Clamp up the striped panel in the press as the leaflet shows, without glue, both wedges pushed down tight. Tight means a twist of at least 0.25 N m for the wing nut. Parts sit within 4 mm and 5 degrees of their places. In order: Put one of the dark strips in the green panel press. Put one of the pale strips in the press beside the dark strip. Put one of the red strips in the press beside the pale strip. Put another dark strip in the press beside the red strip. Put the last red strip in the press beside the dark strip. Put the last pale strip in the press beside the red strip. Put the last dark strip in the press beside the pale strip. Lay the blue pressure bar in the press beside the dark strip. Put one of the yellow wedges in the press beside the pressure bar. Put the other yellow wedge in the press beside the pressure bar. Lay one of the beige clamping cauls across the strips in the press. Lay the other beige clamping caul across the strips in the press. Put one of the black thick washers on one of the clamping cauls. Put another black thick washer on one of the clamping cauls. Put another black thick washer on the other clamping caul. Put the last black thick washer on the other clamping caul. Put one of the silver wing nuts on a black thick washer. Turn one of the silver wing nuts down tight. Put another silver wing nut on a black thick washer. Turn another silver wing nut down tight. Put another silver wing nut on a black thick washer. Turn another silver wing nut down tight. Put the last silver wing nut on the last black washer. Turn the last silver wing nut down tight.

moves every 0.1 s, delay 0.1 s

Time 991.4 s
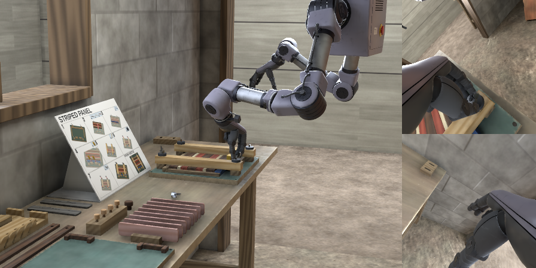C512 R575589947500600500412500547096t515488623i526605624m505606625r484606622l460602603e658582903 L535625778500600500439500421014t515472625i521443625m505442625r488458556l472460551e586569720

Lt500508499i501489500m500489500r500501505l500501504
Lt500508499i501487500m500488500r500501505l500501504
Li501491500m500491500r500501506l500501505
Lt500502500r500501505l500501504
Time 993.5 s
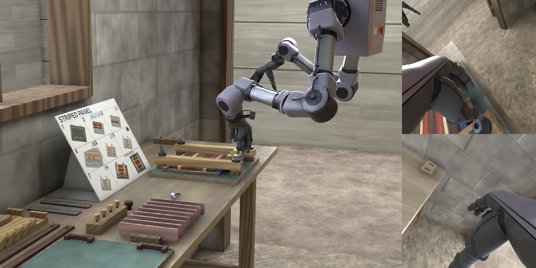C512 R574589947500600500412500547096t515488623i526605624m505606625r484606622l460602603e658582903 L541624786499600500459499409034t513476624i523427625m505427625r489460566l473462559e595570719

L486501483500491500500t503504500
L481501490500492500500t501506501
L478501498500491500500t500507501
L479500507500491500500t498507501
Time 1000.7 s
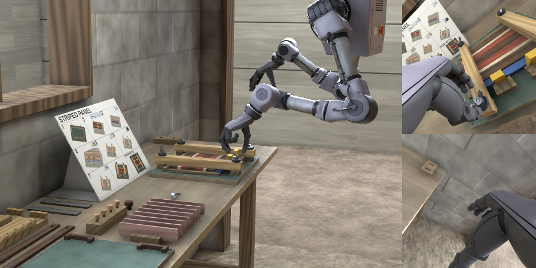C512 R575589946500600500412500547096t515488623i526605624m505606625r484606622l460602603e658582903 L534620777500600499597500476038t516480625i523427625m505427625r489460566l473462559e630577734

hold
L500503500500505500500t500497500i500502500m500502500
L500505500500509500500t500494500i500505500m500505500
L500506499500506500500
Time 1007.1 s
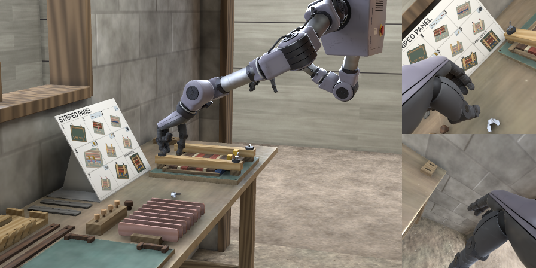C512 R574589946500600500412500547096t515488623i526605624m505606625r484606622l460602603e658582903 L480611728500600500588499453030t515476624i522431626m505431625r489460566l473462560e572527696

L503544479500491500500
L501544494
L499538501
L500529503
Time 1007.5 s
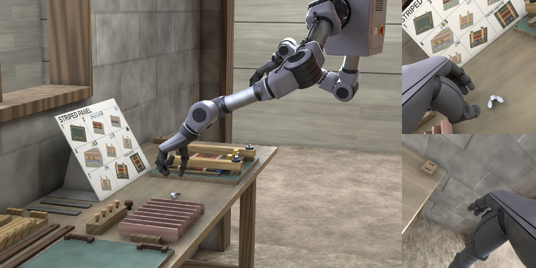C512 R575589947500600500412500547096t515488623i526605624m505606625r484606622l460602603e658582903 L481628717500600500594500466030t515476624i522431626m505431625r489460566l473462560e578545702

L500516502500500500500
hold
hold
hold
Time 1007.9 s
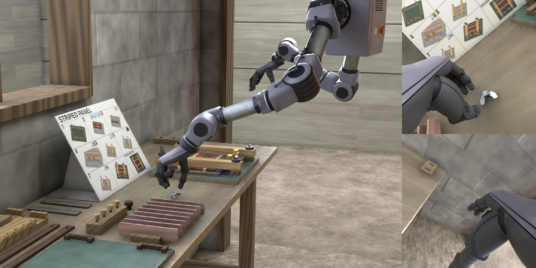C512 R575589947500600500412500547096t515488623i526605624m505606625r484606622l460602603e658582903 L481635718500600500594500466030t515476624i522431626m505431625r489460566l473462560e578554708

hold
hold
L507503507500504500500
L513507512500509500500
L513512511500508500500
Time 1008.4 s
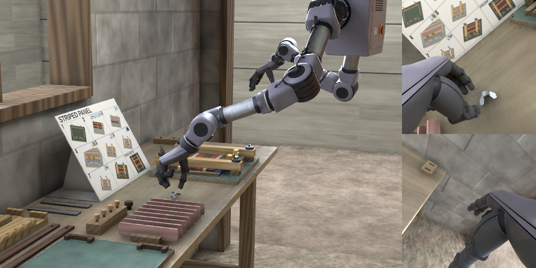C512 R574589947500600500412500547096t515488623i526605624m505606625r484606622l460602603e658582903 L482636719500600500593500464030t515476624i522431626m505431625r489460566l473462560e578554707

L507514506500504500500
L502511503
L500508501
hold
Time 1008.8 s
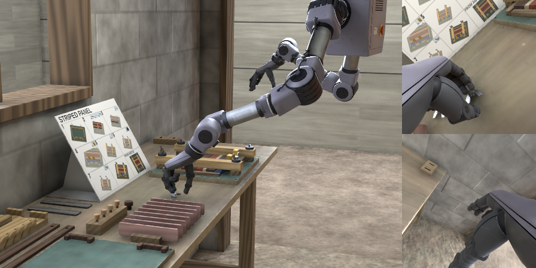C512 R575589947500600500412500547096t515488623i526605624m505606625r484606622l460602603e658582903 L486641722500600500590500456030t515476624i522431626m505432625r489460566l473462560e580556709

Lm500498501
L501503501m500497502
L499503502
L497503503m500496502
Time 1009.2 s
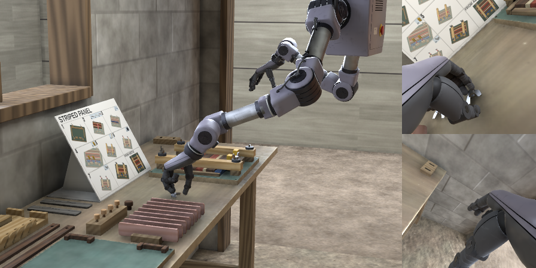C512 R574589946500600500412500547096t515488623i526605624m505606625r484606622l460602603e658582903 L485641722500600500590500456029t515476624i522431626m505433624r489460566l473462560e579557710

L497503504m500494503
L497504504m500493503
L497504504m500494502
L497503501m500499500
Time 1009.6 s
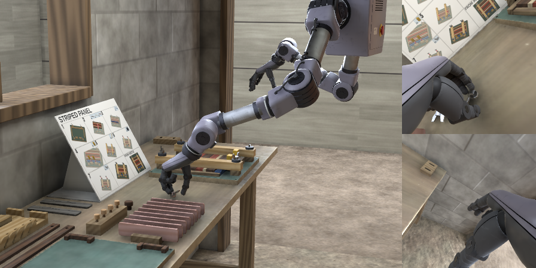C512 R574589947500600500412500547096t515488623i526605624m505606625r484606622l460602603e658582903 L483642723500600500590500456031t515476624i522431626m505429626r489460566l473462560e578559712

L495501501m500502499
L493500504m500503499
L491499505
hold
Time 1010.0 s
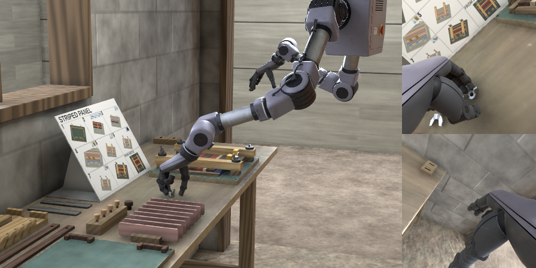C512 R575589947500600500412500547096t515488623i526605624m505606625r484606622l460602603e658582903 L481643724500600500590500456031t515476624i522431626m505429626r489460566l473462560e576560715

L497499501
hold
L500500500
hold
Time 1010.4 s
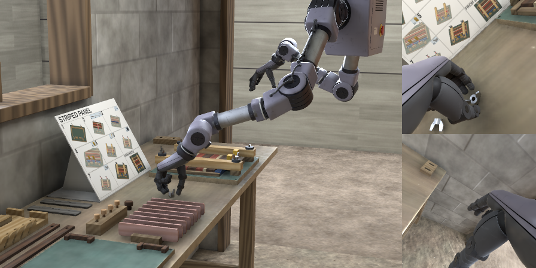C512 R575589947500600500412500547096t515488623i526605624m505606625r484606622l460602603e658582903 L480642725500600500590500457031t515476624i522431626m505430626r489460566l473462560e575561716

L500505500500501500500
L499509500
hold
hold
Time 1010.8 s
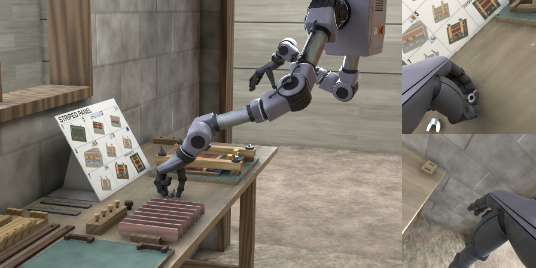C512 R574589947500600500412500547096t515488623i526605624m505606625r484606622l460602603e658582903 L479645725500600500590500456030t515476624i522431625m505431625r489460566l473462560e574562718

L501501500
hold
Lt500498500i500502500m500502500
Lt500495500i499506500m500506500
hold
Lt500495500i499506500m500506500
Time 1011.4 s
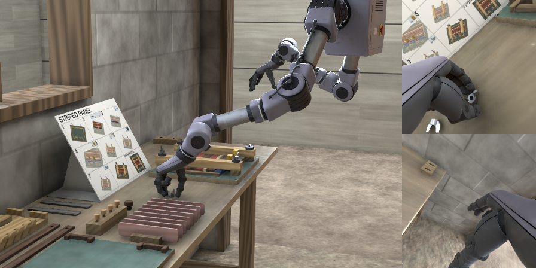C512 R574589947500600500412500547096t515488623i526605624m505606625r484606622l460602603e658582903 L479645725500600500590500456027t515474624i522432626m505432626r489460566l473462560e574562718

Lt500496500i499507500m500506500
Lt500496500i499507500m500506500
Lt500496500i499508499m500506500
Lt500496500i499508499m500506500
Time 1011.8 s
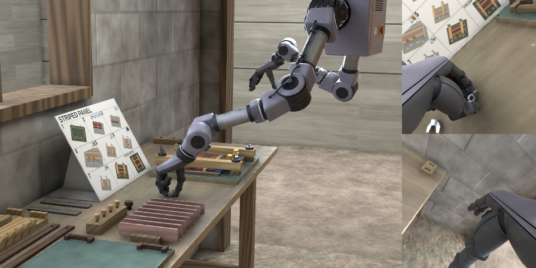C512 R574589947500600500412500547096t515488623i526605624m505606625r484606622l460602603e658582903 L479645725500600500590500456014t515469624i522439626m505440626r489460566l473462560e574562718

Lt500498499i500504499m500502499
Lt500492498i500505498m500503498r500500499l500500499
Lt501486496i500506498m500505497r500500497l500500497
Lt502484495i499508497m500506497
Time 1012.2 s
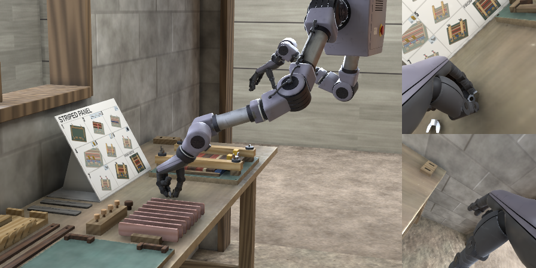C512 R574589947500600500412500547096t515488623i526605624m505606625r484606622l460602603e658582903 L479645725500600500590500456012t515469625i521442626m505442626r489460566l473462560e574562718

L500499499r500500497
L500485499t502485495i499509497m500508497r500500497l500500498
L500468500t501487496i499508497m500507497l500500498
L501455501500502501500t501489497i499507498r500500497l500500498
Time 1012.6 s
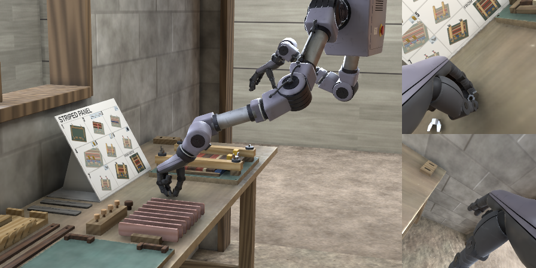C512 R575589947500600500412500547096t515488623i526605624m505606625r484606622l460602603e658582903 L480642725500600500590500456010t515467624i521442626m505442626r489460562l473462557e574561716

L504451507500505500500t501487497i499508498r500499497l500500498
L514461525500515500500t502486495i499508497m500508496l500499498
L523478542501525499500t502484495r500499497l500499498
L527492549501529499500r500499498l500499498
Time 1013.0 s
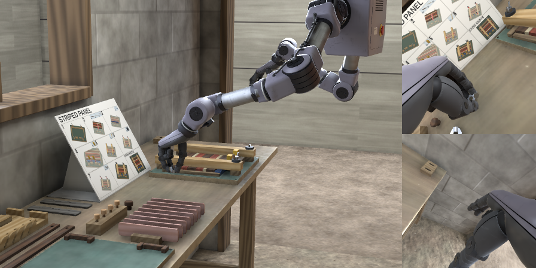C512 R574589946500600500412500547096t515488623i526605624m505606625r484606622l460602603e658582903 L482623730499600499584500446010t515468625i521443626m505443626r488459558l473462554e576545702

L526498548501529500500t502485495l500499498
L522501541501526500500r500499499
L517502532500520499500
L510501519501512499500
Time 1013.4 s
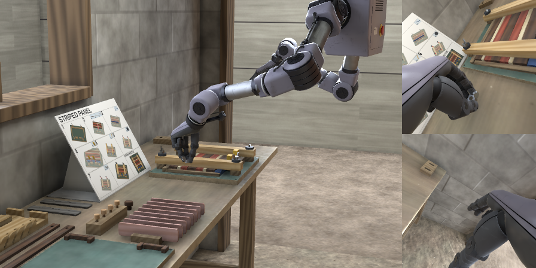C512 R575589947500600500412500547096t515488623i526605624m505606625r484606622l460602603e658582903 L493622749499600499556500417009t515467624i521443626m505443625r488458556l472461552e577545702

Lt502487496i499507498m500507497l500499499
Lt502489497i500506498m500506498
hold
Lt501489497 B500500499
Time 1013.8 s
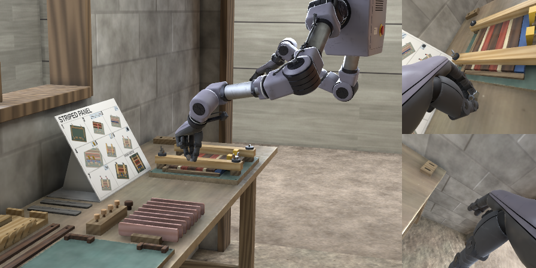C512 R574589946500600500412500547096t515488623i526605624m505606625r484606622l460602603e658582903 L496622754500600500546500411010t515467624i521443626m505443626r488457556l472460551e577548704

B500500491
B500500476
B500501458
B500501445
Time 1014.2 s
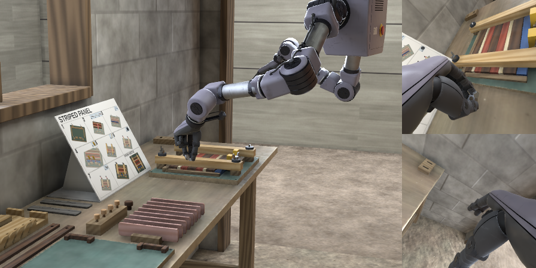C512 R579589948500600500413500549096t515488623i526605624m505606625r484606622l460602603e660582902 L494622758500600500544500410010t515468624i521443626m505443626r488457556l472460550e573548706

B500501438
B500501435
B500501437
L500500500 B500500444
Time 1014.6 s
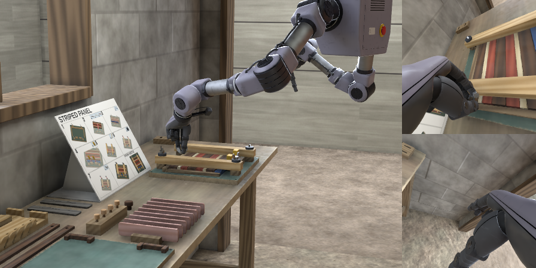C512 R604589957500600500423500564096t515488623i526605624m505606625r484606622l460602603e676582897 L486622786500600500527500404010t515468624i521443626m505443626r488457556l472460550e554548719

B500500457
B500500473
hold
hold
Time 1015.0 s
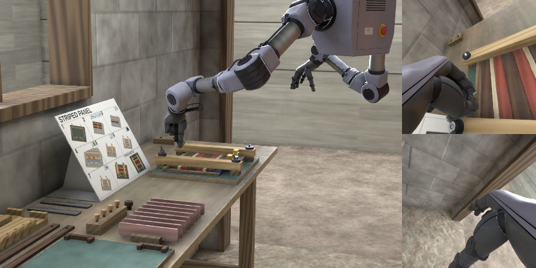C512 R623589961500600500433500574096t515488623i526605624m505606625r484606622l460602603e687582892 L483622807500600500513500401010t515468624i521443626m505443626r488457556l472460550e542548732

L500498501 B500500500
L499490508500503500500
L499483517500507500500
L497485534500514500500
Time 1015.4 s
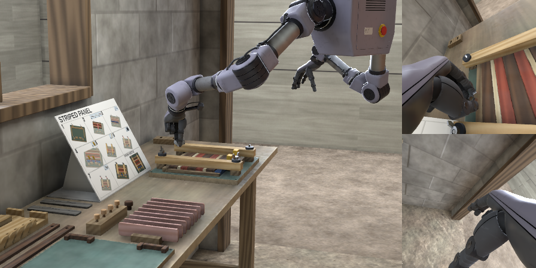C512 R624589961500600500433500574096t515488623i526605624m505606625r484606622l460602603e687582891 L483620809500600500511500401010t515468624i521443626m505443626r488457556l472460550e541548733

L496493549500521500500
L497498561500525500500
L497499560499525500500t502486496m500507496
L497500554499522500500t502485495i499507498m500508496
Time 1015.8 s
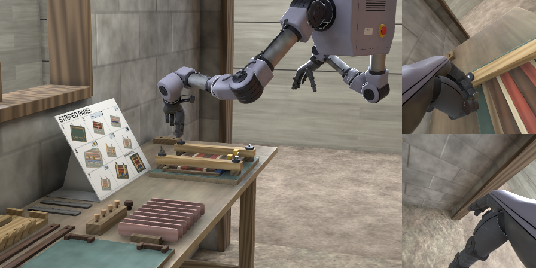C512 R624589961500600500433500574096t515488623i526605624m505606625r484606622l460602603e686582891 L482616828500600500483500401010t515468624i521443626m505443626r488457556l472460550e539564756

L497503548500519500500t502484495
L499508533500514500500
L500511520500509501500i499508497
L500508508
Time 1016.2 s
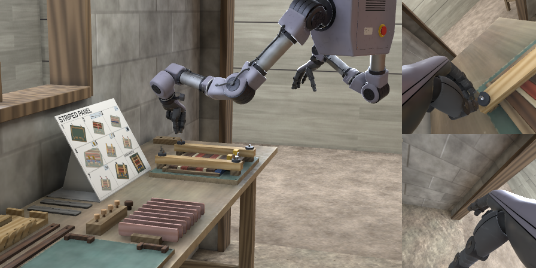C512 R624589961500600500433500574096t515488623i526605624m505606625r484606622l460602603e686582891 L481618848500600500456501410009t515467624i521443626m505443625r488457556l472460550e536568787

hold
hold
hold
L506503496
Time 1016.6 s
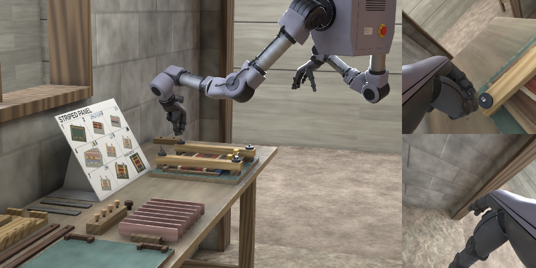C512 R624589961500600500433500574096t515488623i526605624m505606625r484606622l460602603e687582891 L481620850499600500453500412009t515467624i521443626m505443625r488457556l472460550e536568791

L511506494
L509507495
L502506499
L499504501
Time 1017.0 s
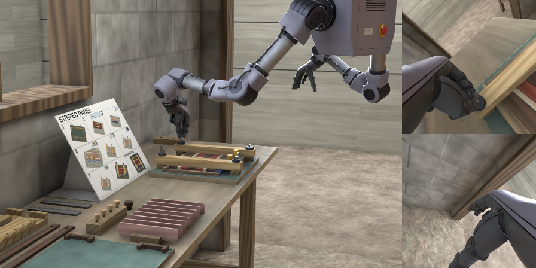C512 R624589961500600500433500574096t515488623i526605624m505606625r484606622l460602603e687582891 L484622848499600500453500412009t515467624i521443626m505443625r488457556l472460550e539570788

L500503500
L501503499
L500503500
L500502500
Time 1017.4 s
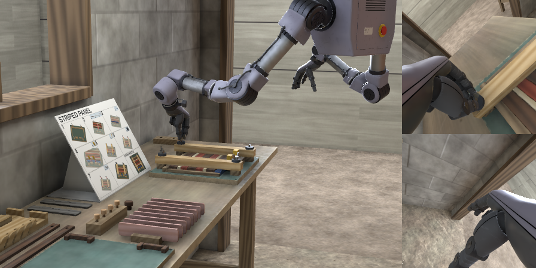C512 R624589961500600500433500574096t515488623i526605624m505606625r484606622l460602603e687582891 L484624849499600500453500412009t515467624i521443626m505443625r488457556l472460550e539570788

L500502500
hold
hold
hold
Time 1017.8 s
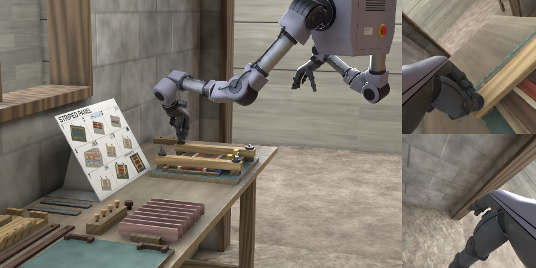C512 R624589961500600500433500574096t515488623i526605624m505606625r484606622l460602603e687582891 L484624849499600500453500412009t515467624i521443626m505443625r488457556l472460550e539570789

L500501500
L500502500
hold
L500501499
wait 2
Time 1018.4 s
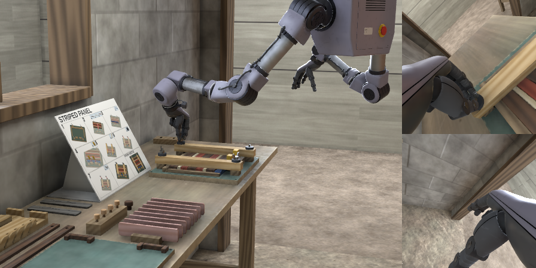C512 R624589961500600500433500574096t515488623i526605624m505606625r484606622l460602603e687582891 L484625849499600500453500412010t515468624i521442626m505442626r488457556l472460550e539570789

Lt500492498i500503499m500504498
Lt500501500i500501500m500501500
Li500499500m500499500
Lt500501500
Li500499500m500499500
Lt500501500i500499500m500499500
Lt500505500i501495500m500495500
Lt500508500i501489499m500489499r500502505l500501504
Lt500510500i501487499m500486499r500501505l501502506
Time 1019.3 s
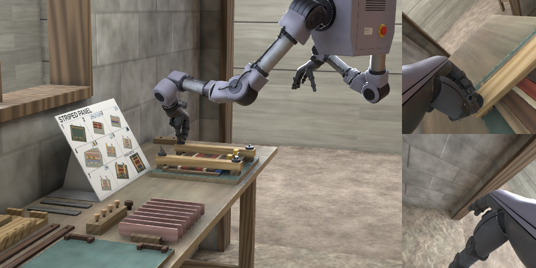C512 R624589961500600500433500574096t515488623i526605624m505606625r484606622l460602603e687582891 L484625848499600500453500412018t515471624i522439626m505438626r488457556l472460550e539570789

Lt500509500i501490500r500501505l501502506
Lt500505500m500495500r500501506l500501505
Lt500501500
Lm500501500r500501504l500500502
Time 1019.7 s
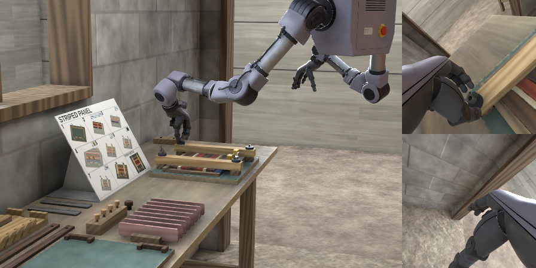C512 R624589961500600500433500574096t515488623i526605624m505606625r484606622l460602603e687582891 L484625848499600500453500412039t515481624i523427626m505426625r489460563l473462558e539570789

hold
L500499503499500499500
L500497507l500500501
L499496509
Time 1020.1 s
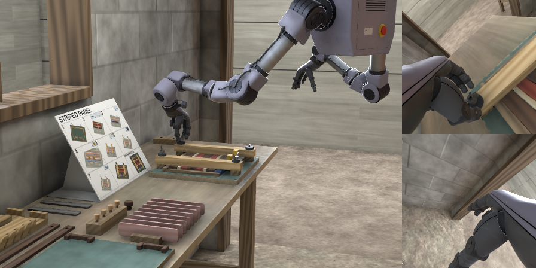C512 R624589961500600500433500574096t515488623i526605624m505606625r484606622l460602603e687582891 L484625849500600499453500412038t515480624i523427626m505427625r489460566l473462559e539570789

L496497507
L494499508500498500500
L492499514500495500500
L497500518500492500500
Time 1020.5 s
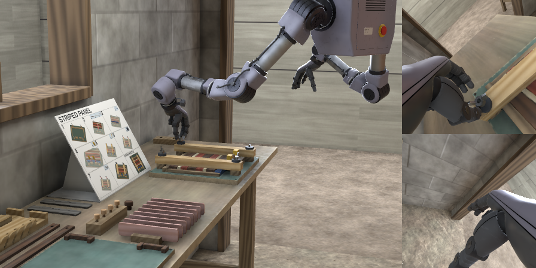C512 R624589961500600500433500574096t515488623i526605624m505606625r484606622l460602603e687582891 L482624853500600499455500411038t515480624i523427626m505427625r489460566l473462560e538568794

L505500519500491500500
L513501514500491500500
L518501508500492501500
L519501500500492500500t501494499
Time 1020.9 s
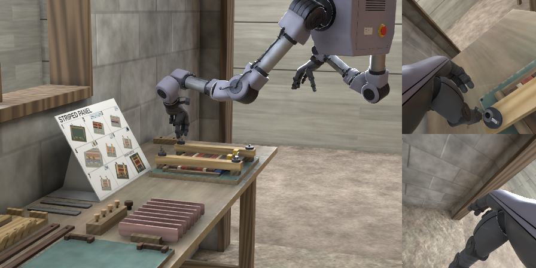C512 R624589961500600500433500574096t515488623i526605624m505606625r484606622l460602603e687582891 L484624860500600499467499406042t514484625i523427626m505427625r489460566l473462560e540570797

L518501491501491499500t503493499
L512502484501491500500
L504502479500491500500t504498500
L495502479500491500500t504502501
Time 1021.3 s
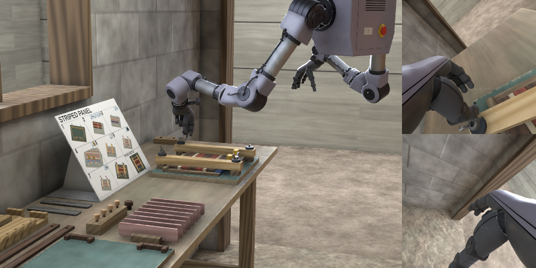C512 R624589961500600500433500574096t515488623i526605624m505606625r484606622l460602603e687582891 L490624856500600500479500402033t514474623i523427626m505427625r489460566l473462560e547576788

L486501482500491500500t503504501
L480501489500491500500t501506501
L477501498500492500500t499507501
L479500507500492500500t497506501
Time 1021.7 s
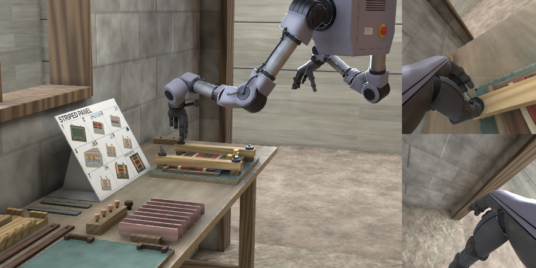C512 R624589961500600500433500574096t515488623i526605624m505606625r484606622l460602603e687582891 L484624850501600500493500400034t519476624i523427626m505427625r489460566l473462560e546575781

L483499514500491500500t496505501
L491499518500491500500t496502500
L500500520500492501500t496499500
L508500518500492501500t497496499
